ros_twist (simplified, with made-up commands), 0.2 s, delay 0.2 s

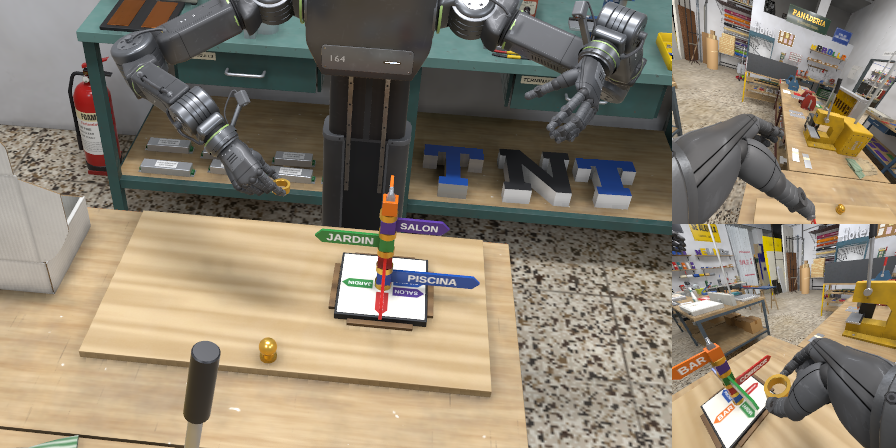R 501 -129 272, -24 67 -71, 94 34 0, 18, tips 13 17 104, 12 57 105, 6 37 53, -8 35 47, -18 35 43. L 545 300 496, 24 -80 -55, -96 -28 0, 81, tips 13 10 103, 18 -89 104, 3 -89 105, -11 -90 102, -24 -88 86. Base. Camera 1658 74 1154, -77 -6 -64, -11 99 3

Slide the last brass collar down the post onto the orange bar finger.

right_twist: {linear: {x: -0.011, y: 0.241, z: 0.041}, angular: {x: -0.02, y: 0.01, z: 0.45}}
right_gripper: {position: 0.002}
right_thumb: {thumb_x: 0.000, thumb_y: 0.000, thumb_z: 0.000}
right_index: {index_x: 0.000, index_y: 0.000, index_z: 0.000}
right_middle: {middle_x: 0.000, middle_y: 0.000, middle_z: 0.000}
right_ring: {ring_x: 0.000, ring_y: 0.000, ring_z: 0.000}
right_little: {little_x: 0.000, little_y: 0.000, little_z: 0.000}
left_twist: {linear: {x: 0.000, y: 0.000, z: 0.000}, angular: {x: 0.00, y: 0.00, z: 0.00}}
left_gripper: {position: 0.081}
left_thumb: {thumb_x: 0.000, thumb_y: 0.000, thumb_z: 0.000}
left_index: {index_x: 0.000, index_y: 0.000, index_z: 0.000}
left_middle: {middle_x: 0.000, middle_y: 0.000, middle_z: 0.000}
left_ring: {ring_x: 0.000, ring_y: 0.000, ring_z: 0.000}
left_little: {little_x: 0.000, little_y: 0.000, little_z: 0.000}
cmd_vel: {linear: {x: 0.000, y: 0.000}, angular: {z: 0.00}}
